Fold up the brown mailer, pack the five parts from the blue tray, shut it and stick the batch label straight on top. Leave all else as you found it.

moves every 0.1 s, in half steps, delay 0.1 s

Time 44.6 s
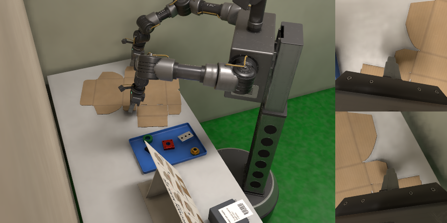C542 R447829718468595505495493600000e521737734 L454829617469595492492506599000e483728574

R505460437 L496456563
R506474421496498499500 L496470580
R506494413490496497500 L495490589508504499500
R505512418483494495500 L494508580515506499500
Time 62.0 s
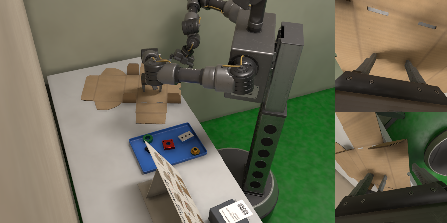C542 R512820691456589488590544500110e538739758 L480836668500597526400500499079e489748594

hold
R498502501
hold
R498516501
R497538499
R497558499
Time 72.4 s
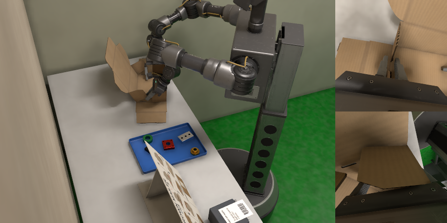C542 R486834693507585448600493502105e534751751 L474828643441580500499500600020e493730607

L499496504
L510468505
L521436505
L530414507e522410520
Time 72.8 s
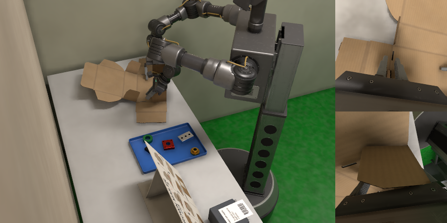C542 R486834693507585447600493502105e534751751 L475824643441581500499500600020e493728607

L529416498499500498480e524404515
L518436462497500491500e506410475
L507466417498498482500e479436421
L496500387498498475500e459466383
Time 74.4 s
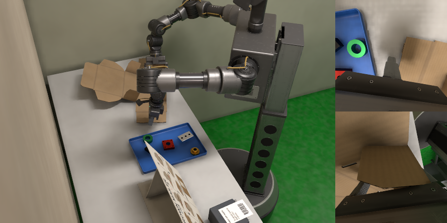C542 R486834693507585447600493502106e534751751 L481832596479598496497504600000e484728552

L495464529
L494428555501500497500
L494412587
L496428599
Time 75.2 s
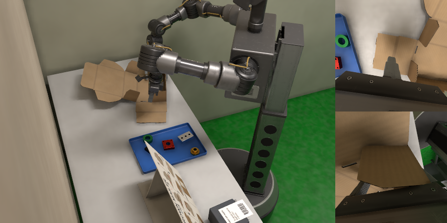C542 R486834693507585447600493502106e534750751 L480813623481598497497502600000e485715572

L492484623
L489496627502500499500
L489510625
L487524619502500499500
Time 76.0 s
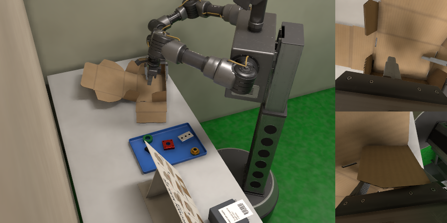C542 R486834693507585448600493502106e534750751 L476821662482598498497501600000e494723608

R504526499527498505500 L484588508502500499500e508560516
R503526497533500503500 L490552501
R504524494534500501500 L495524498
R505524496536500500500e466484457 L497520497
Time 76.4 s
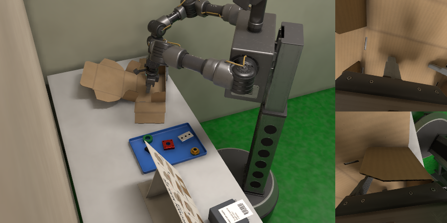C542 R486835693504593464600497504106e532748749 L474835664483598499497500600000e496736613

R505524496535500498500 L497518499
R506520498534498494504 L496520499
R506506498523498492500 L496522499
R503492501
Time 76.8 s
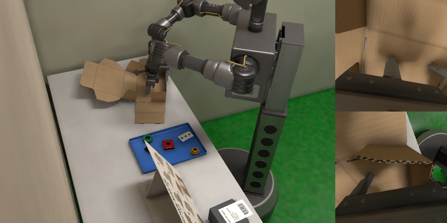C542 R487836693501599486600500503109e526744742 L474836663482598499497500600000e496736613

R492490520
R482494540
R484506539 L497522499
R490514520
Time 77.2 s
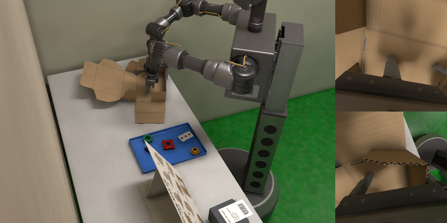C542 R485835697504599488600497503110e525742740 L474836663483598499497500600000e496736613

R496520506
R496520501 L499518498
R498520501 L502496495
R498520501 L508470493
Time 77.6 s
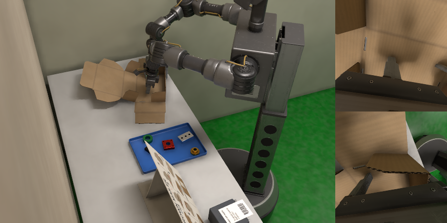C542 R485836698503599488600498503109e526742741 L474836663482598500496500600000e496737613

L509444495
L506428494500500500540
R501518502500500494500 L496420489501500502500
L479412482499500504500
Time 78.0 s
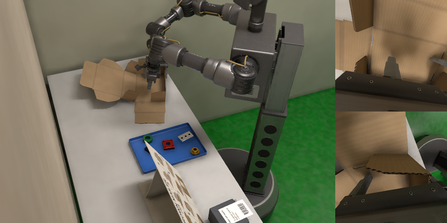C542 R485836698501599488600499504109e526743742 L476825662482598500497500600003e494730610

L463412473498500507500
L452422466498500507500
L437450454498500507500
L425480444500500506500e484474448
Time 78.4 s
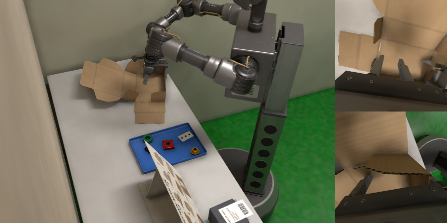C542 R484836698501599488600500504109e526743742 L470809656477597499497500600040e493717604

L416502436500500506500
L419510437500500506500
L441506457
hold
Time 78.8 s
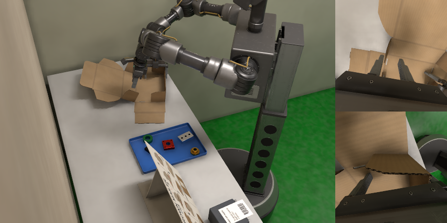C542 R484836698501599488600500504109e526743742 L456808645473596499497500600040e489714594

hold
hold
hold
hold
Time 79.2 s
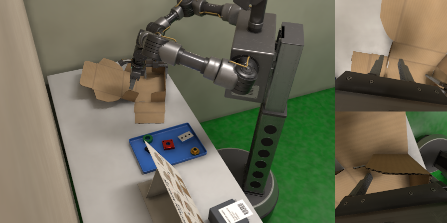C542 R484836698501599488600500504110e526743742 L454808644472596499497500600040e489715592

L482538496
L468570494498500501460
L468576492
L477550500
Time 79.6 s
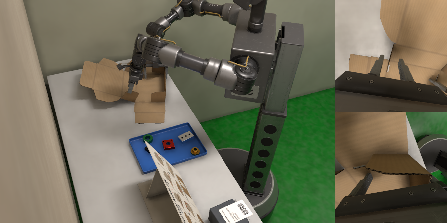C542 R484836698501599488600500504110e526743742 L451816643472596499497500600039e488719593

L489524506501500504500
L496512512500500506500
L497504510
L498504505499500504500
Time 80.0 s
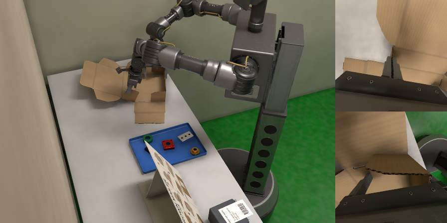C542 R484836698501599488600500504110e526743742 L450820643470595499496500600002e488724594

L503502503500502517500
L514500504500502532500
L522502503500502542500
L529504503499502540500
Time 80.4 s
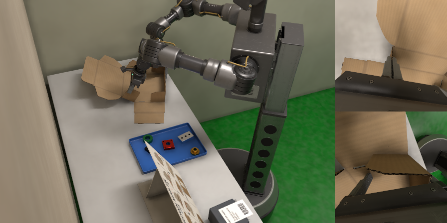C542 R484836698501599488600500504110e526743742 L452819644457590498496500600002e488723595

L539510503499500528500
L554518504498500513500e515504537
L567530504
L575540503
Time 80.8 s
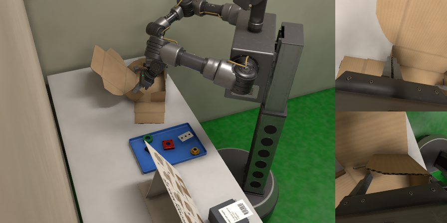C542 R484836698500599488600500504110e526743742 L459818644439579498496500600003e491723601

L570554505499502492500
L559560505
L539550503
L518534502
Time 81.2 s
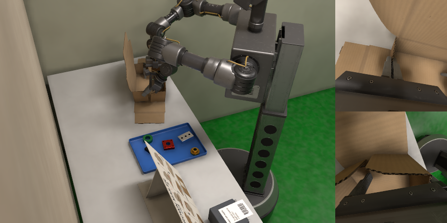C542 R484836698500599488600500504110e526743742 L470825644438579497496500600003e493727607

hold
hold
hold
R504516501486500490494
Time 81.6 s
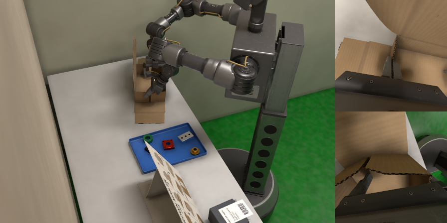C542 R484836698500599488600500504110e526743742 L472827644439580497496501600002e494729608

R503514501471500489500
R503512501461500486500
R504512501459500487500
R503512501461502486500
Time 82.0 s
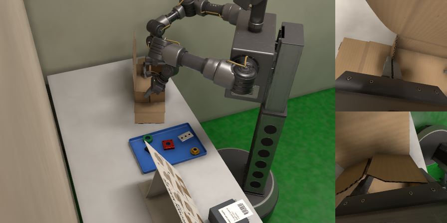C542 R484836699502596471600499504104e530745747 L472827644440580497496501600002e494729608

R503514501464502487500
R503514501475500490500
hold
hold
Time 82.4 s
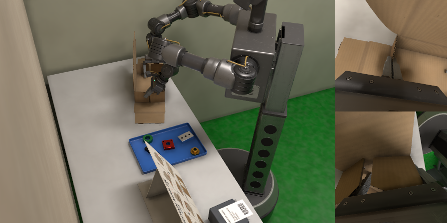C542 R483835699504587452600498504104e534749751 L472827644440580497496500600002e494729608

hold
L501512502501502496518
hold
hold
hold
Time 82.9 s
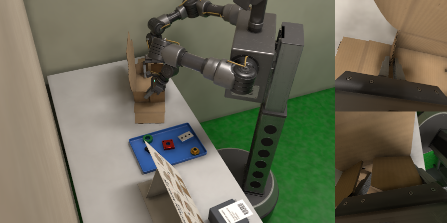C542 R483835699504587451600498504104e534749752 L472827645440580498497500600019e493730608

L503486501
L513454502
L522424503e511428507
L527410503e522404515
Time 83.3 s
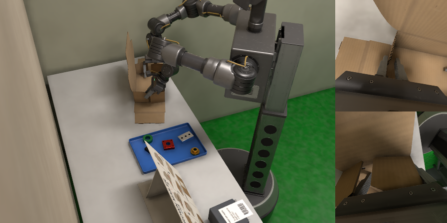C542 R483835699504587451600498504104e534749752 L473824645441581498497500600020e493727607

L522422479498498494480e511408490
L512450437499498485500e488428441
L502484396498498477500e462460392
L496512381499498473500
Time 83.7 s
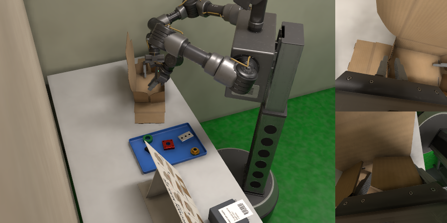C542 R483835699504587451600498504104e534749751 L478810641444583498497500600015e495711605

L496532381499498473500
L498540384497498473500
L498546386497500473500
L499550388499500473500
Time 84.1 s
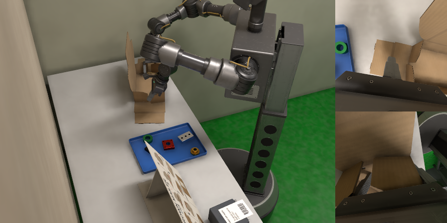C542 R483835699504587451600498504104e534749752 L478813618458591497496502600000e487711580

L498568403499498473500e486562369
L499590430499498473500e491582408
L499588460499498479500e494580447
L497552484498500488500
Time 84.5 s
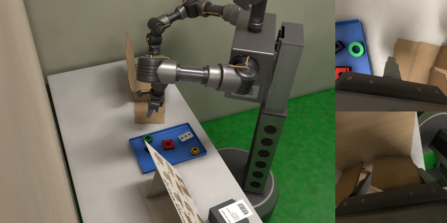C542 R483835699504587452600498504104e534749752 L479825600474597496496503600000e484721556

hold
L498502501
hold
L496504501
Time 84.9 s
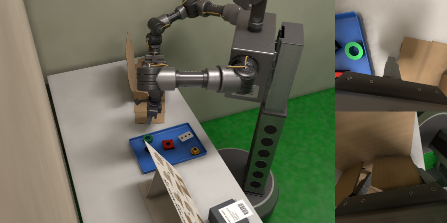C542 R483835699504587452600498504104e534749751 L479832598479598495496504600000e484727554

L497512503
L498520505
L498528507
L496528508
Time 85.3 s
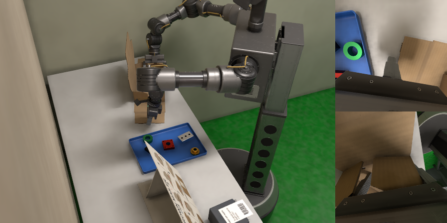C542 R483835699504587452600498504104e534749751 L479833598479598495496504600000e483728554

L498520511
L497510516
L497504522
L497502522
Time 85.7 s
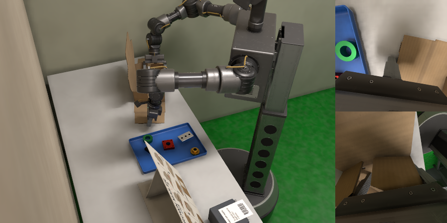C542 R483835699504587452600498504104e534749751 L479837599479598495496504600000e483731556

L496494518
L497484510503500501500
L496470512504500501500
L498460518506500500500
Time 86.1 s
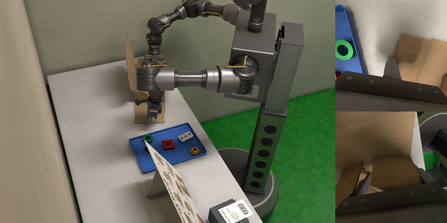C542 R483835699504587452600498504104e534749752 L479836601479598495496504600000e483730558

L497452527510502499500
L495450535515502499500
L494452544520504502500
L495458546522504501500
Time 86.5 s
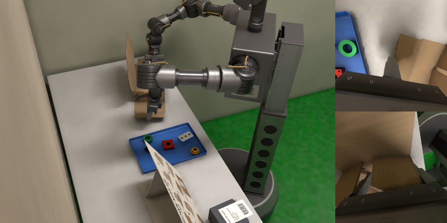C542 R483835699504587452600498504104e534749751 L479827604479598499496500600000e484725556

L497474516520504502500e508486455
L497496480517504500500
L499526456517504500500
L497552456519504500500
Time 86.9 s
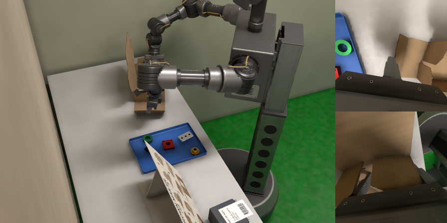C542 R483835699504587452600498504104e534749752 L478822607478597511499488599000e485722548

L498570469516502498500
L497570486515502499500
L496546508515504501500
L496518525520504502500
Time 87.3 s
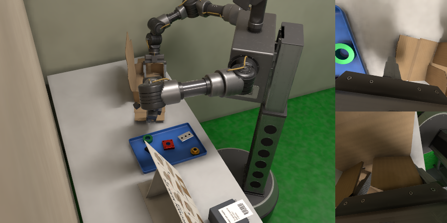C542 R483835699504587452600498504104e534749752 L478832601479595522501478598000e488733533

L495492535528506501500
L498476537536508500500e528518439
L496454548540510501500e526504442
L494438557537508502500e520496459
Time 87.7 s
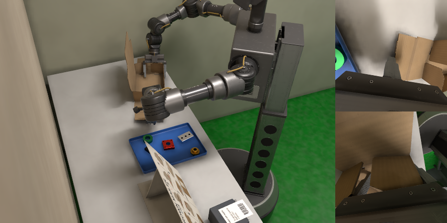C542 R483835699503588452600498503104e535749752 L478833604479591537504463593000e492739525

L496432561523506500500
R505516496499498490500 L498430560
L496434563497500499500
L496440567489498500500
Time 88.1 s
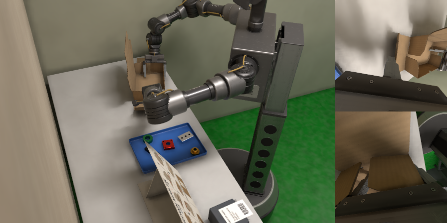C542 R483835699503588452600498503104e535749752 L478821614480583552508448585000e493736521

L496446573478496499500
L497456575470494498500e464412657
L495464578461492499500e474410681
L495474578457492498500e491422692
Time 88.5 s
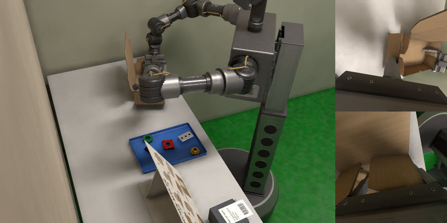C542 R483835699503588452600498503104e535749752 L477810626479588542506458591000e486723541

L497484575455490499500
L496490567457490498500
L498496543470492500500
L498500520
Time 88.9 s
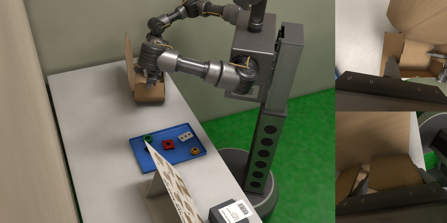C542 R483835699503588452600498503104e534749752 L477806640479596516500484599000e486711575

hold
L497502499499500498500
L496502501
hold
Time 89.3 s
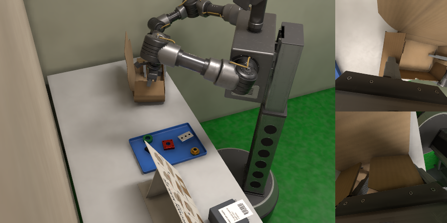C542 R483835699503588452600498503104e535749752 L477806642478597510498490599000e487710582

hold
hold
L491510505495498510540
L486516509488496519540
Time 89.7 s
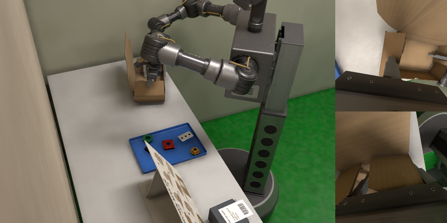C542 R483835699503588452600498503104e534749752 L477806642479597509498490599000e487710582

L483520512483494525540
L483522512485494524540
L488528508489494517540
L491534503494496508540
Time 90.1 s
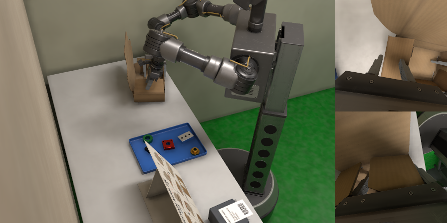C542 R483835699503588452600498503104e534749752 L475809645464593500496499600052e490711593

L491542505
L489548510
L484554516
L485560518500500500465
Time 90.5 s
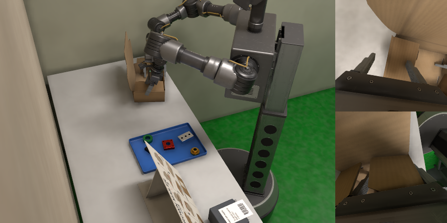C542 R483835699503588452600498503104e534749752 L474816646462593498494500600085e491716598

L488568515e503546522
L491570512500500500460
L495556504498500501460
L498540501497500499470
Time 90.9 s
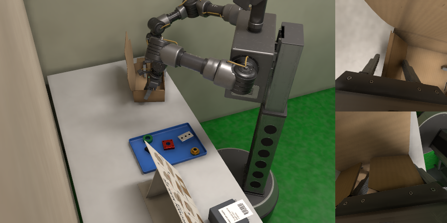C542 R483835699503588452600498503104e534749752 L472828649462593498494500600055e491725602

L499528496
L498526494
L499518490
L497506484500500500500
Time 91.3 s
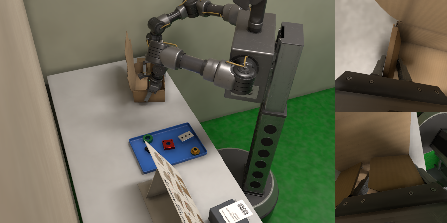C542 R483835699503587452600498503104e535749752 L472833648463593498494500600033e491730603

L497502486
hold
hold
L497502499500500500467
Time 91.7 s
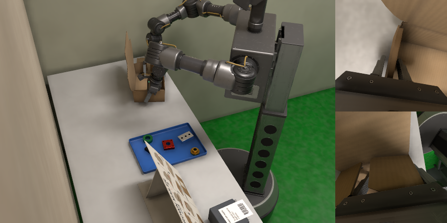C542 R483835699503587452600498503104e535749752 L472833646463593498494500600033e490730602

hold
hold
L497502499
hold
hold
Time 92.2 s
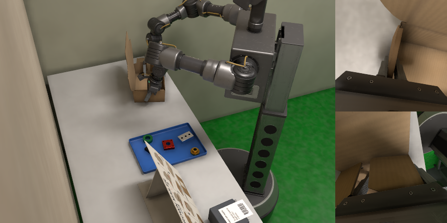C542 R483835699503587452600498503104e534749752 L473833646463593498494500600009e490730601

hold
hold
L497508497492502501509
L497514492485502501500e508520523
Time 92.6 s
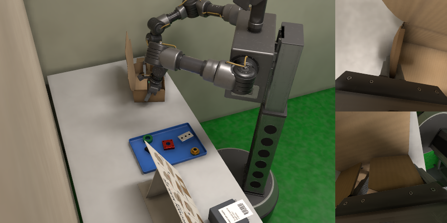C542 R483835699504587452600498503104e534749752 L473833646463593498494500600009e490730601

L497522492485500501500e508532518
L497532492490498501509e503536509
L497540492494498500500
L497544492492498503509
